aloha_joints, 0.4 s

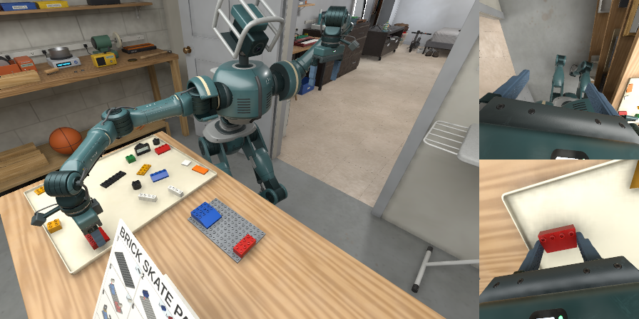R joints 83 89 -85 60 -89 89 44, 323 -704 25, -1 0 -100, -96 -29 1, 63. L joints -18 135 62 111 -37 100 -122, 296 192 321, 0 0 -100, 0 -100 0, 110. Torso joints 267. Base. Camera 913 -559 626, -68 41 -60, 52 85 0
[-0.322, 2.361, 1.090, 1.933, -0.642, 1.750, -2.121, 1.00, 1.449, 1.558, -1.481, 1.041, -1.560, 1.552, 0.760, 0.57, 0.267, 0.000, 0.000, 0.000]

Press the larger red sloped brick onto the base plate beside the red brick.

[-0.322, 2.361, 1.089, 1.933, -0.642, 1.749, -2.121, 1.00, 1.479, 1.551, -1.430, 1.158, -1.595, 1.623, 0.728, 0.48, 0.267, 0.000, 0.000, 0.000]
